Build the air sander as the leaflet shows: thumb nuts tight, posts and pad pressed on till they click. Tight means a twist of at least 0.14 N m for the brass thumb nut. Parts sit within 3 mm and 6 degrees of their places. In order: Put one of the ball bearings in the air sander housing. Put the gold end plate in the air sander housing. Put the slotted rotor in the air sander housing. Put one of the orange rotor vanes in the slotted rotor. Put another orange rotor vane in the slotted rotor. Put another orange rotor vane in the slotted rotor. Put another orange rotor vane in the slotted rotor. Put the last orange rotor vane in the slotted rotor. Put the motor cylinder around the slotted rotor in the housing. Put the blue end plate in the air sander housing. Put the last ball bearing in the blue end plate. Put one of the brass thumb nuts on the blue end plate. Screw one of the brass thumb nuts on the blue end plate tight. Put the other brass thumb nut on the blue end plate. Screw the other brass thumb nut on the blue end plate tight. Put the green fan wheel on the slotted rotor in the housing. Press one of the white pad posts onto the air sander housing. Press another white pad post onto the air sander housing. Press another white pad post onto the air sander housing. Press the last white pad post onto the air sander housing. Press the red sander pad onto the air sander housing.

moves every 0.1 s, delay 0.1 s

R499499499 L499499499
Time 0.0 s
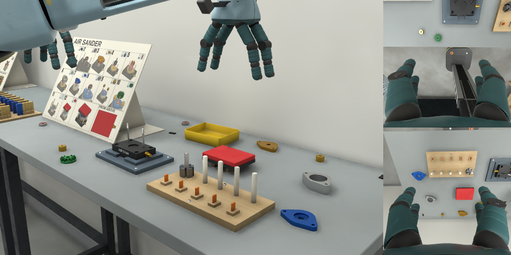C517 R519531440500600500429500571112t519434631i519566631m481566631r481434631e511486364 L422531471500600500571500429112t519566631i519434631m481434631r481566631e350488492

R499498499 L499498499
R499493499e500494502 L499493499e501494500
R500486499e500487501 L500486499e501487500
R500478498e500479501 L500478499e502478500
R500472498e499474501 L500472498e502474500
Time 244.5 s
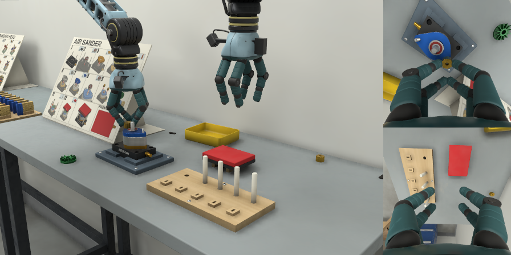C517 R525549459500600500568500574044t518470631i519530631m481531631r481469631e525466387 L459573501500600500404500527014t519515630i519484630m481494627r481506627e410476542

Li500514495m500505498r500495498
Lt500492497m500504498r500496498
Lt500493498i500512496m500503499r500497499
Lt500494498i500511496m500502499r500498499
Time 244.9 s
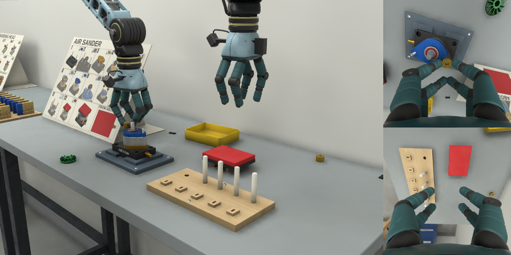C517 R525549459500600500568500574044t518470631i519530631m481531631r481469631e525466387 L461573501500600500414500552014t519515630i519484631m481494628r481506628e412475541

Lt499495499i500510497m500501500r500499500
L499499500500499500500t500497499i500505498
L498499500500497500500t500499500i500501500m500501500r500499500
L496499501500484500500t500502500i500498500m500498500r500502500
L492499502500461500500t500504500i500496500m500496500r500504500
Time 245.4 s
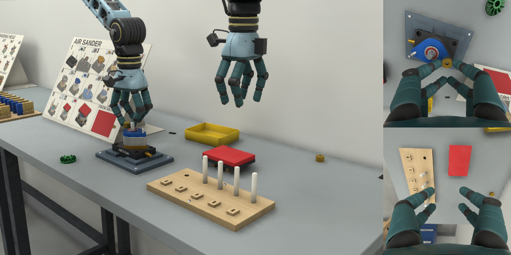C517 R525549459500600500568500574044t518470631i519530631m481531631r481469631e525466387 L461573501500600500412500548017t519516631i519483631m481493628r481508628e411475541

L489499501500441500500t500504500i500496500m500495500r500505500
L487500500500428499500
L487500498500424499500m500492501r500507501
L487500496501423499500t500501500m500492502r500508502e487513503
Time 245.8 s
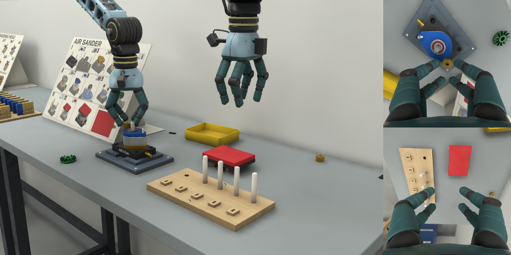C517 R525549459500600500568500574044t518470631i519530631m481531631r481469631e525466387 L457573501500600500402500478024t519520631i519479631m481487629r481513629e407478543

L488499493501423500500m500492502r500507502e489514501
L490500491501423500500r500505502e490515500
L493500491500435500500r500503501
L495500494500458500500m500498501r500502501
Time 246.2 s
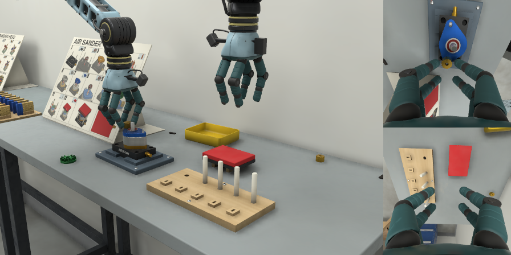C517 R525549459500600500568500574044t518470631i519530631m481531631r481469631e525466387 L454573499499600501451500413025t519521631i519479631m481480631r481520631e403483543

hold
Lr500501500
hold
hold
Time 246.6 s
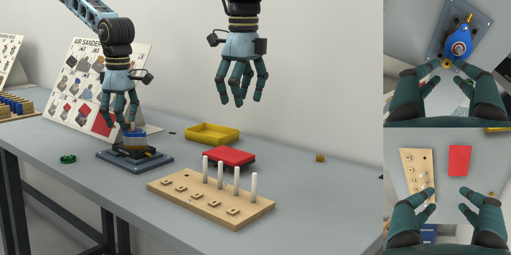C517 R525549459500600500568500574044t518470631i519530631m481531631r481469631e525466387 L454573498499600501467500406025t519521631i519479631m481479631r481521631e403484543

hold
Lt500495500i500505500m500506500r500495500
hold
Lt500495500i500505500m500506500
Lt500495500i500502500m500506500r500495500
L499500499t499500500i500500499m500506500r500495500
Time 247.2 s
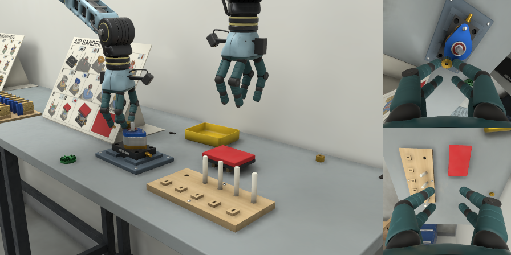C517 R525549459500600500568500574044t518470631i519530631m481531631r481469631e525466387 L454573498499600500467500406017t519516631i519482631m481485631r481516631e403484543

Lm500506500
Lm500506500r500495500
Lm500506500r500495500
Li500499500m500506500
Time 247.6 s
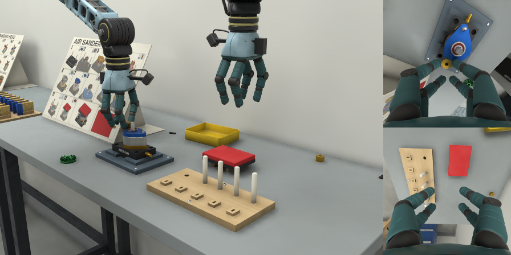C517 R525549459500600500568500574044t518470631i519530631m481531631r481469631e525466387 L454573498499600500467500406019t518516631i519482631m481492631r481510631e403484543

Lr500495500
Lr500495500
Lt501494498i500509498m500510495r500491496
Lt501483492i500525489m500525484r500476485
Lt500499500i500501500m500504498r500497499
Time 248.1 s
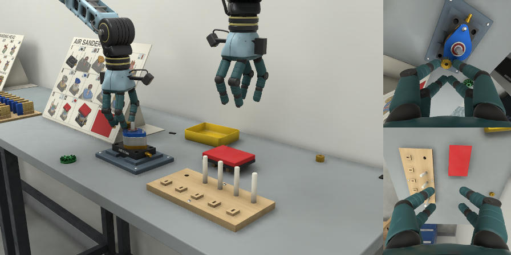C517 R525549459500600500568500574044t518470631i519530631m481531631r481469631e525466387 L454573498499600501467500406016t518515631i519482631m481495632r481507631e403484543

Lt500490496i500516494m500519490r500482491
L499499500t500480490i500530483m500532477r500468478
Lt500473485i500539475m500539467r500461468
Lt500474485
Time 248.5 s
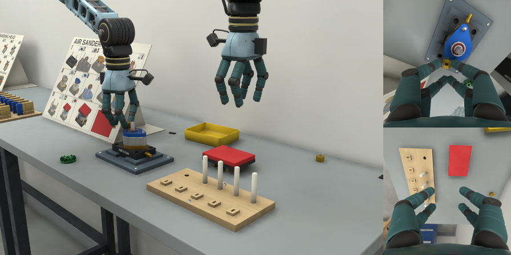C517 R525549459500600500568500574044t518470631i519530631m481531631r481469631e525466387 L454573498499600501467500406013t519513630i519484630m481496631r481506631e403485543

L499499500500502499500
L500499502500512499500t500475486r500462469
L500499504500524499500
L501499505500533500500
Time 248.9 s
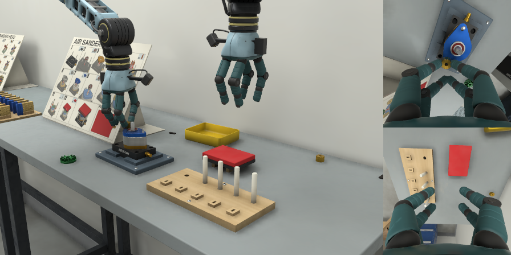C517 R525549459500600500568500574044t518470631i519530631m481531631r481469631e525466387 L454573498500600501457500410012t518513630i519484630m481496631r481505631e403484543

L502499505500537500500
L503499505500539500500
L503499505500537500500
L502499503500527500500
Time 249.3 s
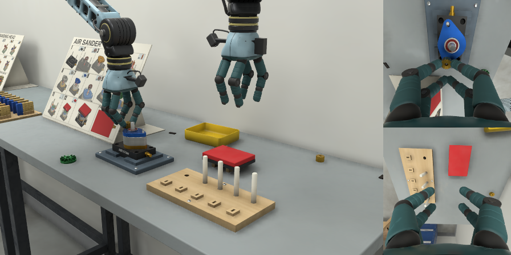C517 R525549459500600500568500574044t518470631i519530631m481531631r481469631e525466387 L455573500500600501424500435012t519513630i519484630m481496631r481505631e405481543

hold
hold
hold
hold
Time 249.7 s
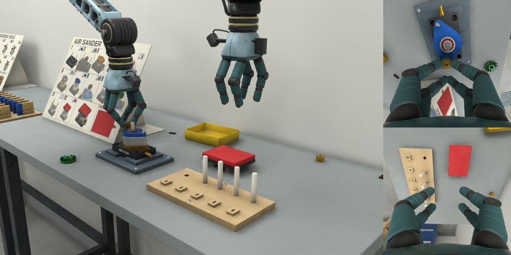C517 R525549459500600500568500574044t518470631i519530631m481531631r481469631e525466387 L456573500500600501416500446012t519513630i519484630m481496631r481505631e406480543

L501498501499516500500
L503498502499531500500
L505498503499544500500
L506498502500548500500
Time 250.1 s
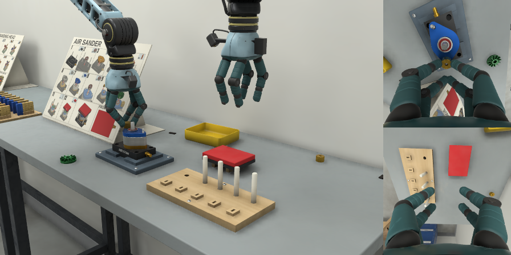C517 R525549459500600500568500574044t518470631i519530631m481531631r481469631e525466387 L457573501500600500405500469012t519513630i519484630m481496631r481505631e407478543

L507498501500549500500
L507498500500547500500
L505498499499534500500
hold
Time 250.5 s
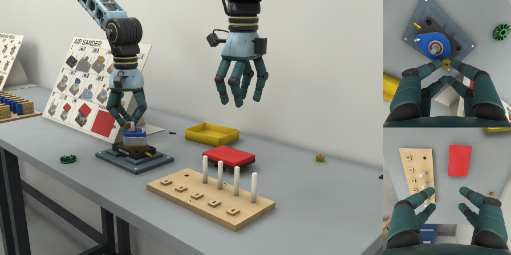C517 R525549459500600500568500574044t518470631i519530631m481531631r481469631e525466387 L459573501500600500402500520012t519513630i519484630m481496631r481505631e410476542

hold
L499498499500502500500
hold
Li501538474
L500498499500505500500
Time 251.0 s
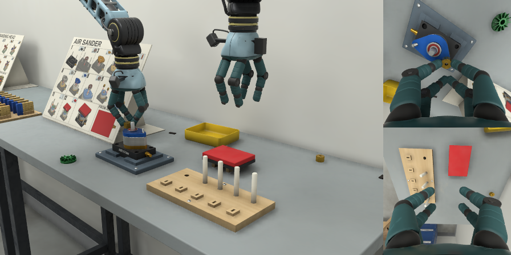C517 R525549459500600500568500574044t518470631i519530631m481531631r481469631e525466387 L459573501500600500403500526012t519513630i519484630m481496631r481505631e410476542

L501498498500515500500
L501498498500519500500
Li501538475
Lt499476487i501538475
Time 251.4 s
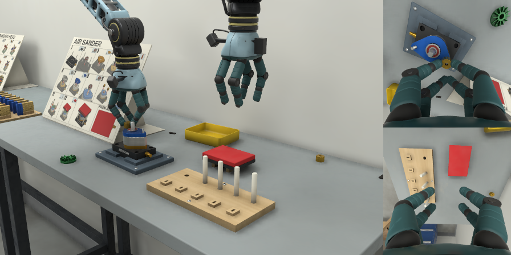C517 R525549459500600500568500574044t518470631i519530631m481531631r481469631e525466387 L460573501500600500408500539012t519513630i519484630m481496631r481505631e411475541

Li501538474
Li501538474
Li501538474
Li501538474
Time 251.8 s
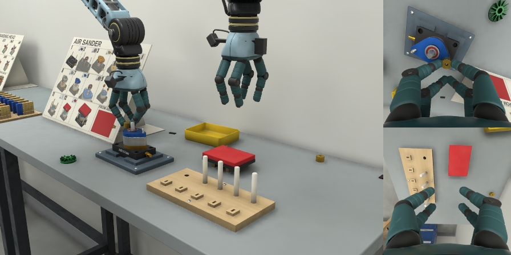C517 R525549459500600500568500574044t518470631i519530631m481531631r481469631e525466387 L460573501500600500409500542012t519513630i519484630m481496631r481505631e411475541

Li501538474
L498497499i502538474
Li502538474
Li502538474
Li502538474
Li502538474
L498497499499501500500i502538474
Li502538474
Li502538474
L498498500500499500500i502538474
L498498501500497500500t500481491i501530483m500531478r500469479
